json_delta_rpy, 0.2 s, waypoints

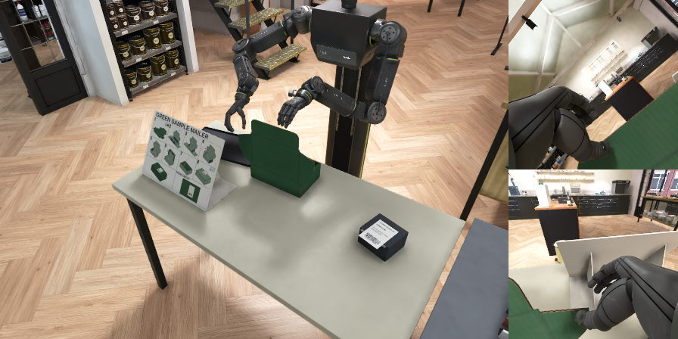R 613 -166 236, 33 55 -77, 86 -51 0, 35, tips 13 15 104, 18 63 105, 4 63 105, -11 64 102, -23 66 91. L 600 57 326, 64 3 -77, -77 -3 -64, 35, tips 12 -15 104, 18 -63 105, 3 -63 105, -11 -64 102, -23 -66 92. Base. Camera 1535 723 1023, -59 -52 -62, -63 77 -5

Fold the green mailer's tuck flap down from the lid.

{"right": {"position": {"x": 1.0, "y": 1.6, "z": -1.6}, "rotation": {"roll": -0.6, "pitch": 0.1, "yaw": 0.5}, "thumb": {"thumb_x": 0.1, "thumb_y": -0.2, "thumb_z": 0.0}, "index": {"index_x": 0.0, "index_y": -0.7, "index_z": 0.1}, "middle": {"middle_x": 0.0, "middle_y": 0.1, "middle_z": 0.2}, "ring": {"ring_x": 0.0, "ring_y": -0.2, "ring_z": 0.0}, "little": {"little_x": 0.0, "little_y": -0.2, "little_z": 0.0}}, "left": {"position": {"x": 3.9, "y": 0.5, "z": -0.7}, "rotation": {"roll": 0.1, "pitch": -0.1, "yaw": -0.1}, "thumb": {"thumb_x": 0.1, "thumb_y": 0.0, "thumb_z": 0.8}, "index": {"index_x": 0.4, "index_y": -0.5, "index_z": 0.2}, "little": {"little_x": -0.1, "little_y": -0.1, "little_z": 0.0}}, "base": {"forward": 0.1, "left": 0.1, "turn_left": 0.0}}
